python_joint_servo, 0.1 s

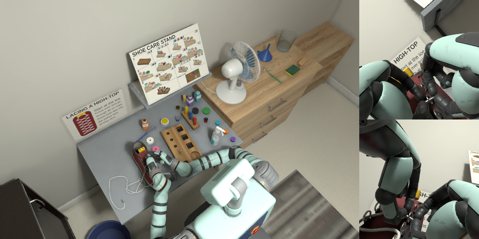R joints 48 27 -66 97 -45 -57 142, 564 48 133, 69 59 -42, 57 -8 82, 0, tips 15 32 90, 16 44 92, 6 37 57. L joints 24 13 -28 116 -2 -66 61, 561 65 137, 61 -18 -77, -78 3 -62, 0, tips 14 -29 91, 16 -45 92, 5 -37 55. Torso joints 233. Base. Camera -18 365 1505, 42 -36 -83, -62 -78 3
right.servo_j([0.830, 0.480, -1.153, 1.689, -0.782, -0.997, 2.474])
right.gripper.move(0.000)
right.move_thumb(0.015, 0.032, 0.090)
right.move_index(0.016, 0.044, 0.092)
right.move_middle(0.006, 0.037, 0.057)
left.servo_j([0.425, 0.223, -0.489, 2.022, -0.042, -1.145, 1.061])
left.gripper.move(0.000)
left.move_thumb(0.014, -0.029, 0.091)
left.move_index(0.016, -0.045, 0.092)
left.move_middle(0.005, -0.037, 0.055)
torso.move(0.233)
base.move(0.000, 0.000, 0.000)

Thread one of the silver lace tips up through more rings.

right.move_thumb(0.015, 0.035, 0.089)
right.move_index(0.017, 0.041, 0.090)
right.move_middle(0.005, 0.037, 0.057)
left.gripper.move(0.006)
left.move_thumb(0.014, -0.024, 0.091)
left.move_index(0.015, -0.053, 0.092)
left.move_middle(0.005, -0.037, 0.058)
